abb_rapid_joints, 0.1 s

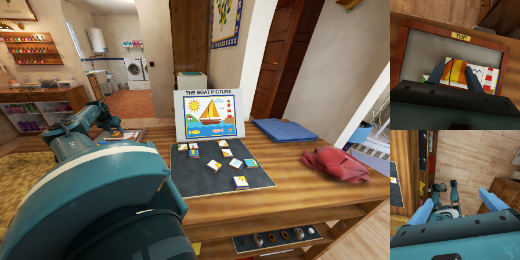R joints 161 37 -125 90 -38 106 -136, 357 -214 398, 0 0 -100, 0 -100 0, 110. L joints 102 113 -98 37 -89 63 -16, 50 897 43, 22 39 -90, 88 -48 1, 49. Torso joints 351. Base. Head 57 30. Camera 79 76 444, 47 73 -50, 84 -55 0
T_ROB_R: MoveAbsJ [161.3,36.7,-124.6,90.3,-37.6,106.3,-136.4], vmax, fine, tool0;
T_ROB_R: g_MoveTo 110.0;
T_ROB_L: MoveAbsJ [102.4,113.2,-97.9,37.4,-88.6,62.9,-15.7], vmax, fine, tool0;
T_ROB_L: g_MoveTo 49.1;
Set_torso [350.8];
Set_base [0.0,0.0,0.0];
Set_head [57.0,30.0];

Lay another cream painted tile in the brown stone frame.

T_ROB_R: MoveAbsJ [161.3,36.8,-124.6,90.3,-37.6,106.3,-136.4], vmax, fine, tool0;
T_ROB_L: MoveAbsJ [104.1,113.4,-99.1,37.5,-89.3,62.6,-15.7], vmax, fine, tool0;
T_ROB_L: g_MoveTo 43.3;
Set_base [-0.1,0.0,0.0];
